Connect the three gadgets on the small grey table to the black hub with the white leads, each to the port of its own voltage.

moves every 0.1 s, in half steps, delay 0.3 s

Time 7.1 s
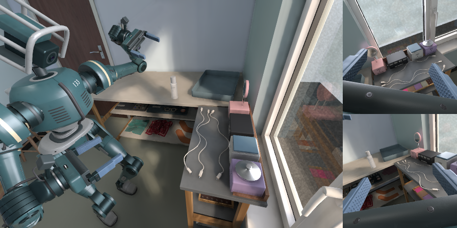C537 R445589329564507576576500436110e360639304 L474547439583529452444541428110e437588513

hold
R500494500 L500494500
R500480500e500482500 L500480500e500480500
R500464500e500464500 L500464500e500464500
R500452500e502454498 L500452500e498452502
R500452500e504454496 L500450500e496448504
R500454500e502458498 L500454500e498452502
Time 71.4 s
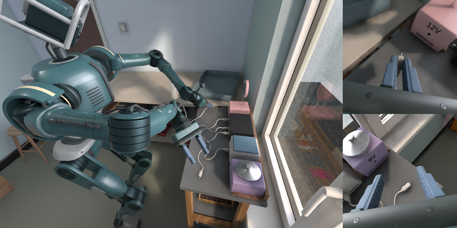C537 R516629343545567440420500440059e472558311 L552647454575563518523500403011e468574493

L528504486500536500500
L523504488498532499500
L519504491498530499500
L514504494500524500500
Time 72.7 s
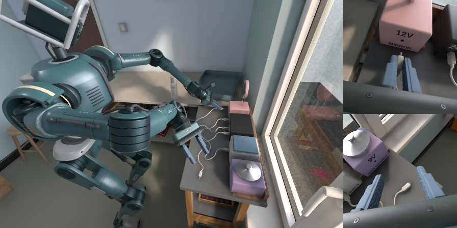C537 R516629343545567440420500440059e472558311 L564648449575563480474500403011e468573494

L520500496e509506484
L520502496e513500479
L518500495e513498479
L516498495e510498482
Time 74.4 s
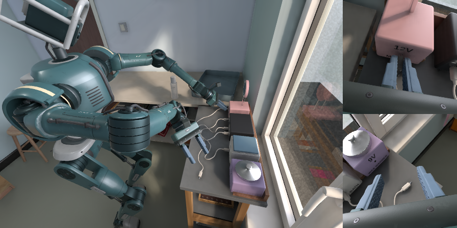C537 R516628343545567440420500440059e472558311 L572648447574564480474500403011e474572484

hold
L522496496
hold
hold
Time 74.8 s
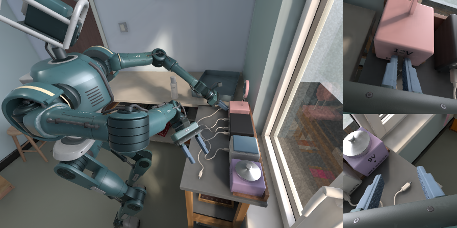C537 R516628343545567440420500440059e472558311 L573648447574564480474500404011e475571482

L518498497
L511498499
L504498499
L500498500
L500498500
hold
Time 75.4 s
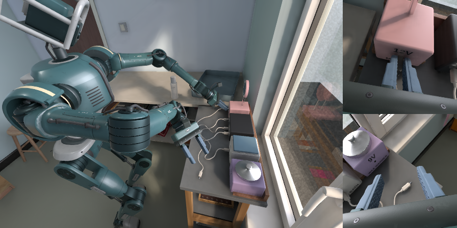C537 R516629343545567440420500440059e472558311 L573648447574564480474500404011e474572483

hold
R500502500500504500500 L500498500500500500514
R500506500500508500500
R500512500500516500500
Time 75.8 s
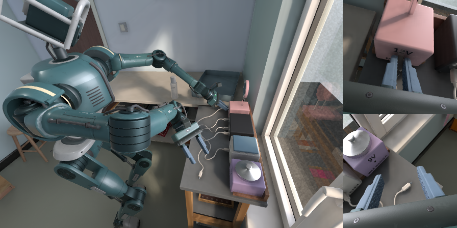C537 R516629343545567440420500440059e472558311 L573648447575563480474500403011e474573484

R500516500500522500500
R502520501502528501500 L500500500
R499524502502532501500 L498494499
R499526502500534500500 L496486501
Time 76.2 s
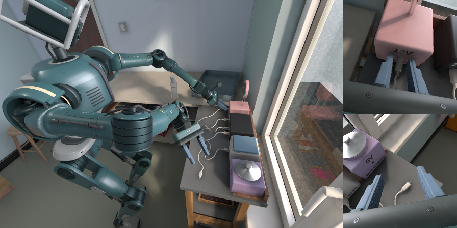C537 R516630343539567437415500447059e472560313 L573648447575563480474500403025e474572484

R499524502500534500500 L491476503
R501524503502534501500 L479464506
R500524500500534500500 L468454507500500500540
R499524502500534500500 L452450512499500502540
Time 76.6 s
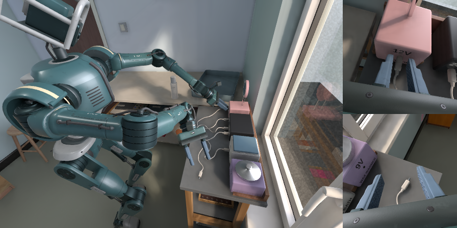C537 R517635344523567430405500469059e474566319 L572646447575563480474500403025e473572485

R499524504500534500500 L441444515501500504540
R501522504502530501500 L431444518501502504532
R501518503502524501500 L429444520501502504500e450458558
R500512500500518500500 L431450518e453460548
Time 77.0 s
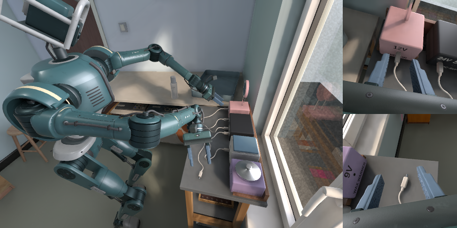C537 R517640344504568426400500494059e475573326 L564636449574564480474500403042e468566495

R499508502500512500500 L443458514501500504500e459468537
L459470510e469480526
L475482507
L487492502
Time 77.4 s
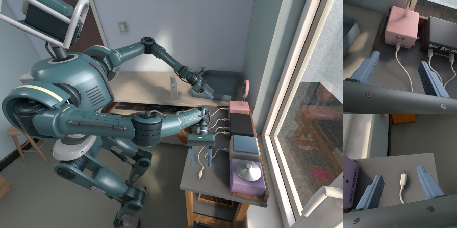C537 R516644344491568427401500512059e475578333 L548624453572566481474500403070e456556509

hold
hold
L502500501
R500502500500500500466
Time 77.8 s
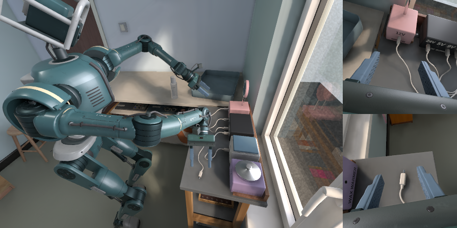C537 R517644345491568427401500512059e475578333 L545621454572567481474500403070e453555511

R501508498
R500516494
R499528491
R497536489
R498534493
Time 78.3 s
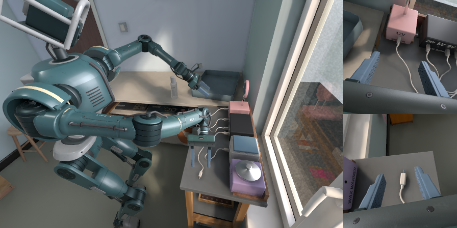C537 R517645344491568427401500512043e474579333 L545621454572567481474500403070e453555511

R499528496
R499520497
R500514500
hold
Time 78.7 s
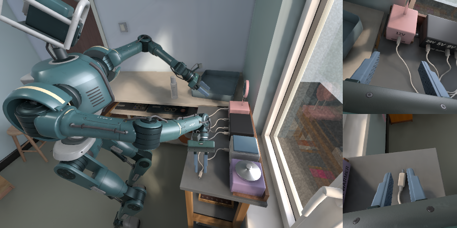C537 R516651343491568427401499512025e474582333 L545621454572567481474500403070e453555511

R500502500
hold
R500500500500500500490
R500500500
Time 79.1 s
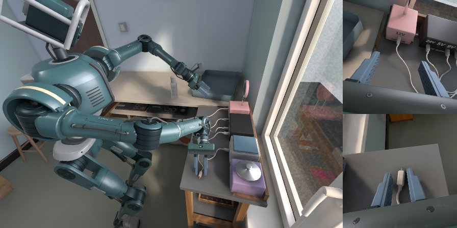C537 R516655342491568427401500512025e473584334 L545621454572567481474500403070e453555511

hold
hold
hold
hold
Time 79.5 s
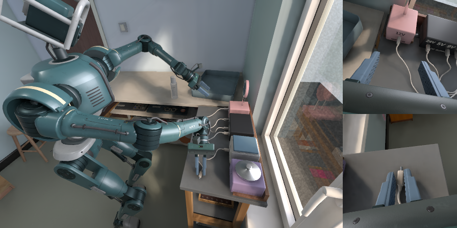C537 R516655342491568427401500512015e473584334 L545621454572567481474500403070e453555511

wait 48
R500500500500500500492
R500500500500500500492
R500500500500500500493
R500500500500500500494
R500498500500498500495
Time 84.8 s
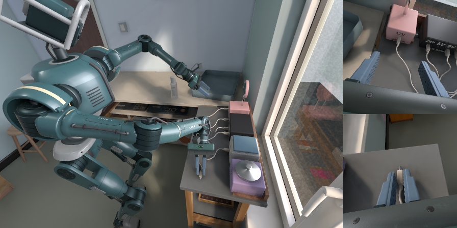C537 R516655342491568427401500512011e473584334 L545621454572567481474500403070e453555511

R500496500500494500495
R501492498501486498500
R500488500500478500500
R500484500500472500500e506472475
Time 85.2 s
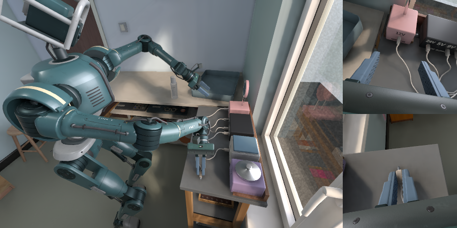C537 R516654342492568427401500511010e473584334 L545621454572567481474500403070e453555511

R499480502500466500500
R502480501500464500500
R504480499500462500500
R508482500500462500500
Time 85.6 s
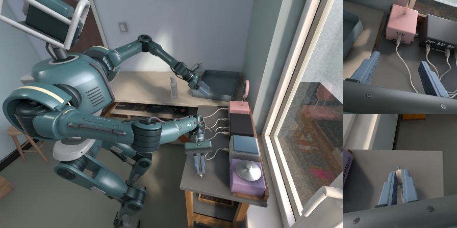C537 R516651342507568427400500490010e474578327 L545621454572567481474500403070e453555511

R513486498500462500500
R520492498500462500500
R526494498500462500500
R530496497500462500500
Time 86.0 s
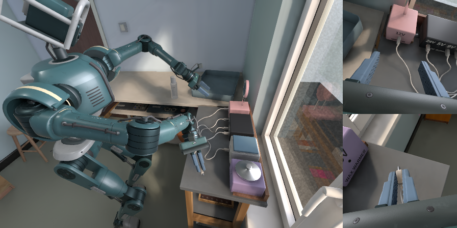C537 R517648343525568431406500466010e474574322 L545621454572567481474500403070e453555511

R530498497500462500500
R530498497500462500500
R530496497500462500500e493480475
R528498496501462498500e491478470
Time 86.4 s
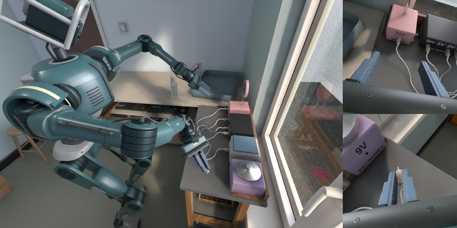C537 R524647342546568443422500438010e473569314 L545621454572567481474500403070e453555511

R525500495503462499500e489478467
R520504496502462501500e485494462
R520504496500462500500e479506454
R516506497500464500500e480508458
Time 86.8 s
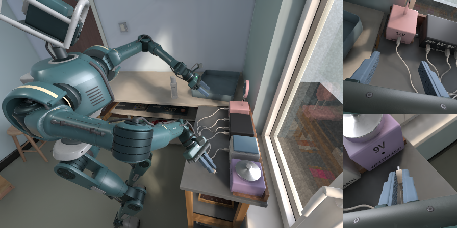C537 R529646341558568456439500420010e471566310 L545621454572567480474500403070e453554511

R514506496500468500500
R511502497500476500500
R509502499500484500500e489504482
R504502499500490500500e492508487
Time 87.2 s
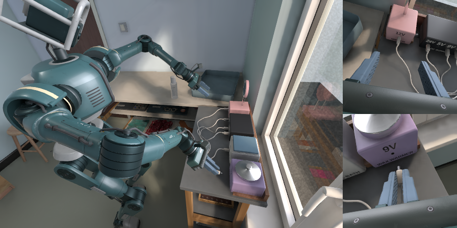C537 R533647340568568473463500407010e468566301 L545621454572567481474500403070e453555511

hold
hold
hold
hold
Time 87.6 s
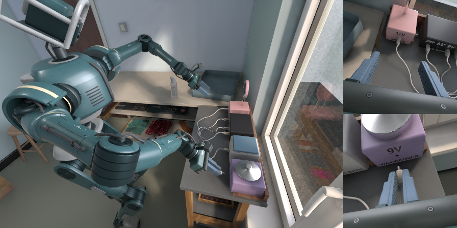C537 R534648340570568481474500403010e465566297 L545621454572567481474500403070e453554511

R505498497
R509498497
R516500497
R518500495
R518500495
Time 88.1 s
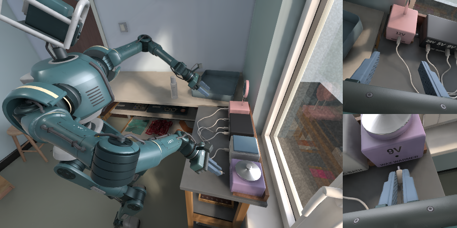C537 R535647340570568481474500404010e465566297 L545621454572567481474500403070e453554511

R514500496
R512500495
R511500497
R511498497
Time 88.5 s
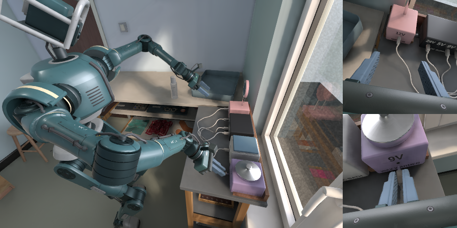C537 R539647339570568481474500404010e466566298 L545621454572567481474500403070e453554511

R512498495
R512498495
R513498493
R512496495
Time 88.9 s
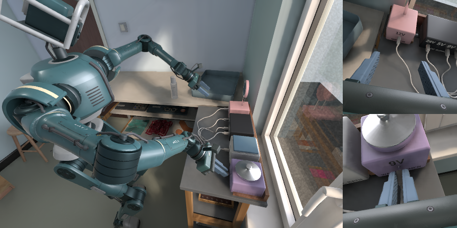C537 R541648338570569481474500403010e466566298 L545621454572567481474500403070e453554511

hold
R512496495499500496500
hold
hold
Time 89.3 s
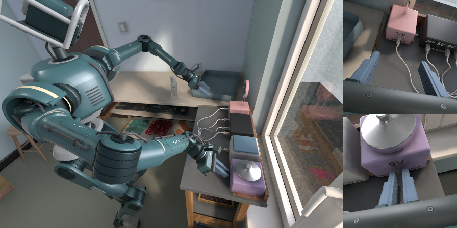C537 R541648338570569481474500403010e466566299 L545621454572567481474500403070e453554511

R514496494
R519496493
R521494492
R526494491
R528494490
R529494488
hold
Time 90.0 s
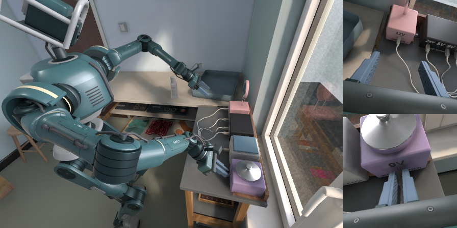C537 R541648338569570481474500403010e466566299 L545621454572567481474500403070e453554511

R524494491
hold
hold
R517494493
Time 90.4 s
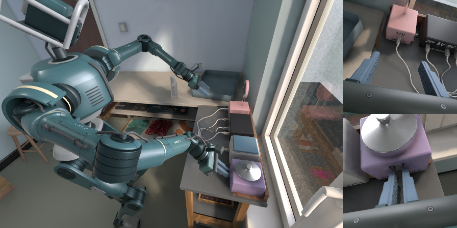C537 R542648338569570482474500403010e466566299 L545621454572567481474500403070e453554511

R512496495
R505496497
R500498500
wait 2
R500498500500500500514
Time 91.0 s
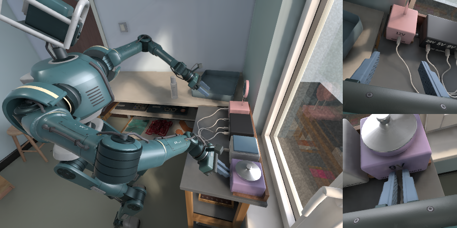C537 R542648338570569481474500403010e466566299 L545621454572567481474500403070e453554511

hold
hold
hold
hold
